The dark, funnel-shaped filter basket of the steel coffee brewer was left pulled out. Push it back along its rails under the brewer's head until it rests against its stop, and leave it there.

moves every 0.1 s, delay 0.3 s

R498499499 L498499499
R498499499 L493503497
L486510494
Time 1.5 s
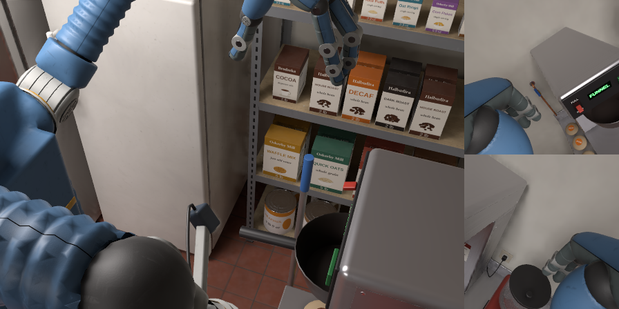C545 R518652288500600500593500464154t526483696i537667699m507668700r478668694e382586332 L523629436500600500406500535154t526517696i537333698m507332700r478331694e452610537

L474521489
L464530485
L455538481
L451542479
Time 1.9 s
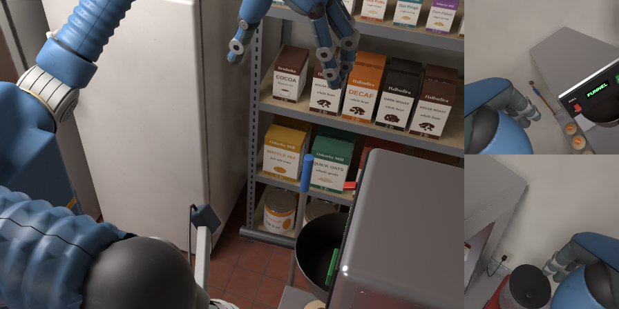C545 R518652288499600500593501464154t526483696i537667699m507668700r478668694e382586332 L521631435500600500406500535154t526517696i537333698m507332700r478331694e452611537

L450544478
L450545477
L451545477
L451546477
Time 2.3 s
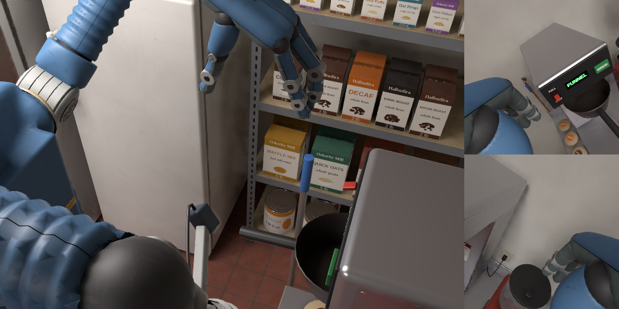C545 R518652288499600500593501464154t526483696i537667699m507668700r478668694e382586332 L509642430501600500406501535154t526517696i537333698m507332700r478331694e450612542

L451546477
L451546476
L451546476
L453547475
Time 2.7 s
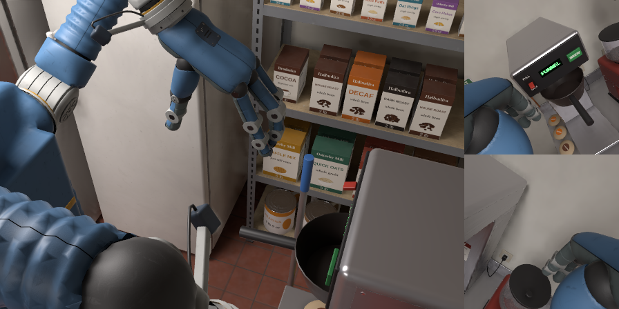C545 R518652288499600500593501464154t526483696i537667699m507668700r478668694e383587332 L491660421502600500406501535154t526517696i537333698m507332700r478331694e449611542

L455547474
L458547473
L464545473
L471541474
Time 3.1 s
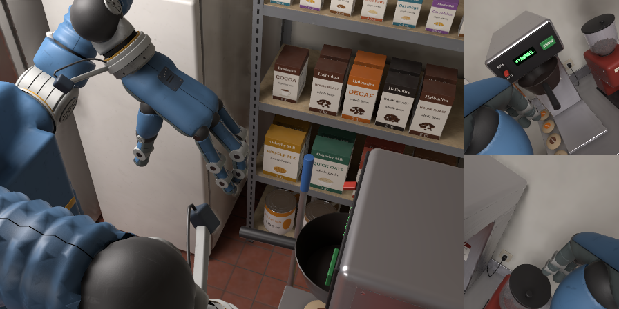C545 R518652288499600500593501464154t526483696i537667699m507668700r478668694e383587332 L475677414502600500406501535154t526517696i537333698m507332700r478331694e449607537

L482535474
L494528476
L508519479
L520511482
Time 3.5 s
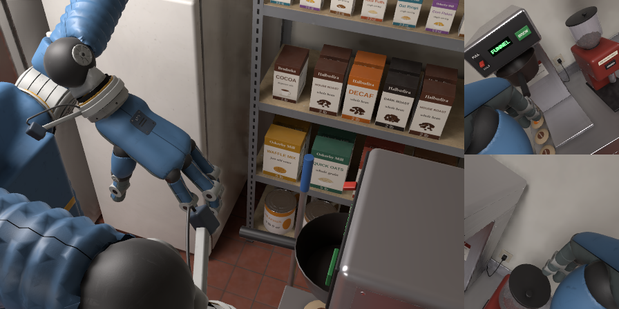C545 R518652288499600500593501464154t526483696i537667699m507668700r478668694e383587332 L465691406501600501406501535154t526517696i537333698m507332700r478331694e449601525

L529504485
L532500487
L537498487
L542497484
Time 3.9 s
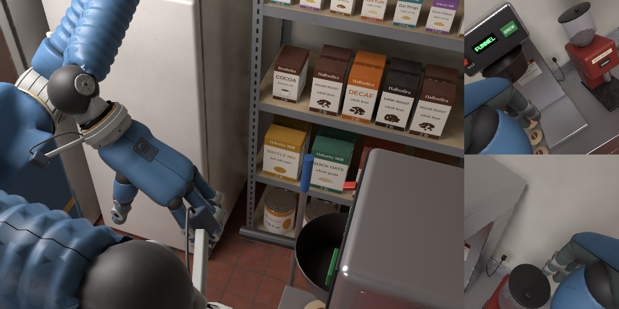C545 R518652288500600500593500464154t526483696i537667699m507668700r478668694e383587332 L467699397500600501406500535154t526517696i537333698m507332700r478331694e453600514

L547497483
L549498482
L544498484m500497499
L538499486
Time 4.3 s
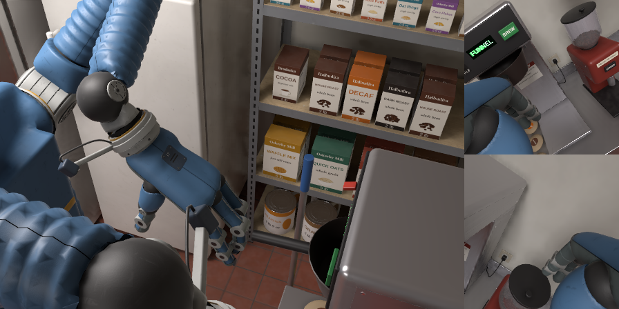C545 R517652288500600500593500464154t526483696i537667699m507668700r478668694e382586332 L479700393499600501407498535154t526517696i537333698m507334700r478331694e458603512

L528498490
L520498493e512510492
L514498496
L511498497m500498500
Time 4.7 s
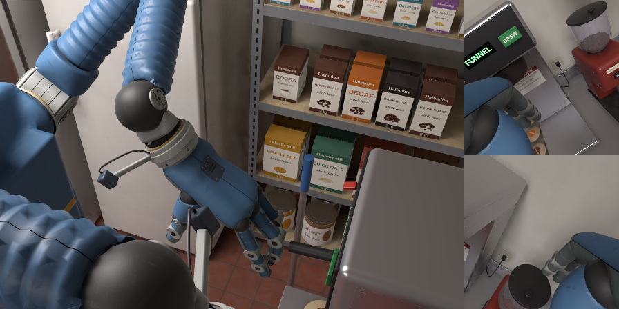C545 R518653288500600500593500464154t526483696i537667699m507668700r478668694e382586332 L494700387498600501407498535154t526517696i537333698m507333699r478331694e463607508

L507499498
Lm500501500
L501498500
hold
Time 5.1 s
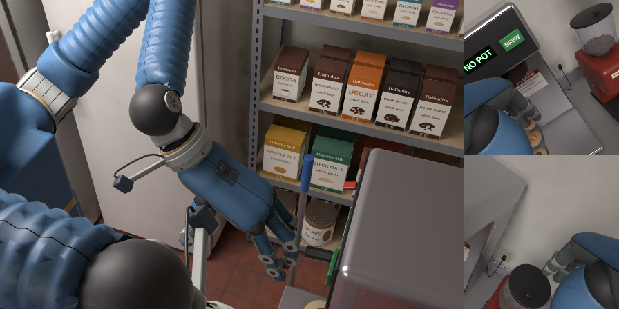C545 R517652288500600500593500464154t526483696i537667699m507668700r478668694e382586332 L500700385499600501406499535154t526517696i537333698m507331699r478331694e466609506

Lm500497500
hold
L494498503m500496499
L485498506m500496499
L470497511m500496499
L455495517m499500500
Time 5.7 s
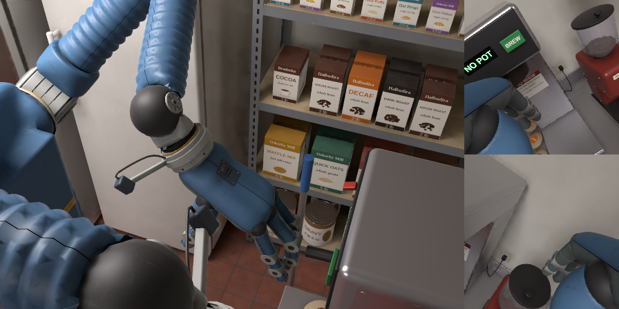C545 R517652288500600500593501464154t526483696i537667699m507668700r478668694e382587332 L501700384500600500406500535154t526517696i537333698m507334700r478331694e466609506

L445492520m500502500
L443488521
L451487518
L463488514
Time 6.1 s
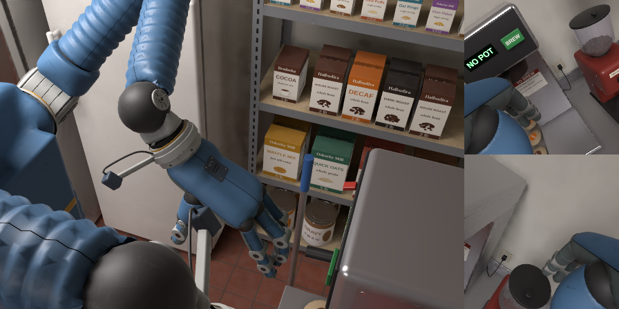C545 R518653288499600500593501464154t526483696i537667699m507668700r478668694e382586332 L493699387500600500406500535154t526517696i537333698m507330699r478331694e463607509

L478491508
hold
hold
hold
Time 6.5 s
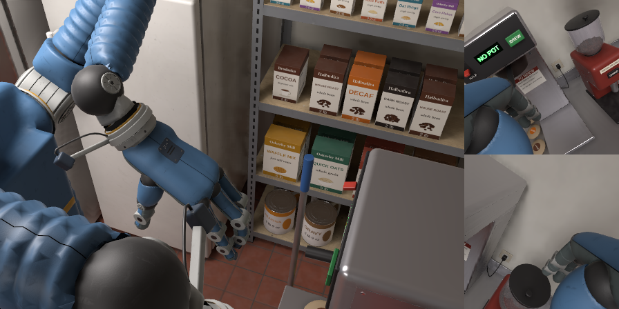C545 R517652288500600500593500464154t526483696i537667699m507668700r478668694e382587332 L476695394502600499406502535154t526517696i537333698m507332699r478331694e456602514

hold
L497498501500500500500
hold
hold
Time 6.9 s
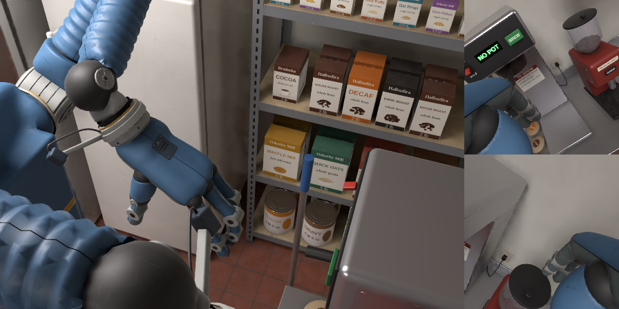C545 R518653288499600500593501464154t526483696i537667699m507668700r478668694e383587332 L474695394500600500406500535154t526517696i537333698m507332699r478331694e455602514

hold
hold
hold
hold
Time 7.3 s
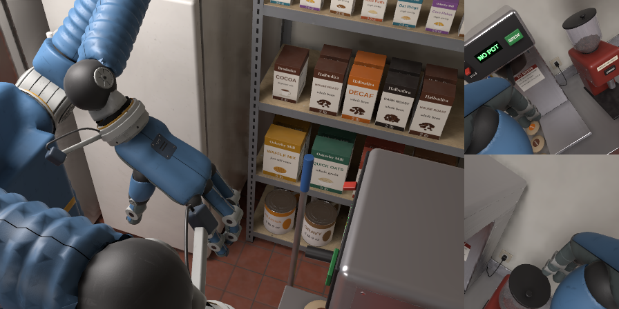C545 R517652288500600500593500464154t526483696i537667699m507668700r478668694e382586332 L474694395500600500406500535154t526517696i537333698m507332699r478331694e455602514

hold
hold
hold
hold
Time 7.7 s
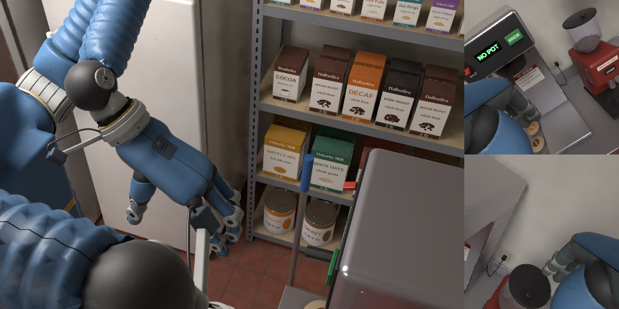C545 R518653288499600500593501464154t526483696i537667699m507668700r478668694e383587332 L474695394500600500406500535154t526517696i537333698m507332699r478331694e455602514

hold
hold
hold
hold
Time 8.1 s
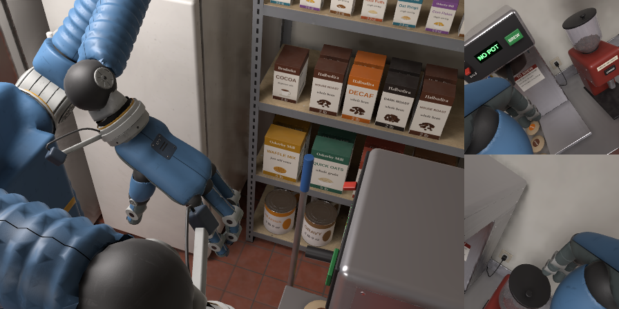C545 R517652288500600500593500464154t526483696i537667699m507668700r478668694e382587332 L474694395500600500406500535154t526517696i537333698m507332699r478331694e455602514

hold
hold
hold
hold
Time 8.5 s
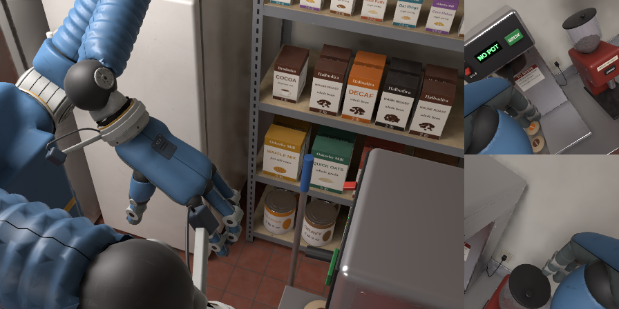C545 R518652288500600500593500464154t526483696i537667699m507668700r478668694e382587332 L474695395500600500406500535154t526517696i537333698m507332699r478331694e455602514

done
